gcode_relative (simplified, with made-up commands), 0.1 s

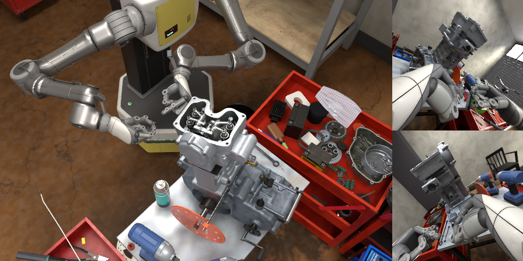R 426 -423 249, 25 89 -38, 96 -27 0, 0, tips 18 40 122, 19 62 124, 7 47 71, -11 45 64. L 416 -359 249, -1 -95 -30, -100 3 -7, 0, tips 23 -48 87, 19 -50 134, 6 -47 81, -11 -43 72. Camera 998 -829 1361, -35 38 -86, 73 69 1

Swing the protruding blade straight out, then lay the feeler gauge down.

T1 G91 G1 X0.0 Y0.0 Z0.0 A0.0 B0.0 C0.0 S0.1
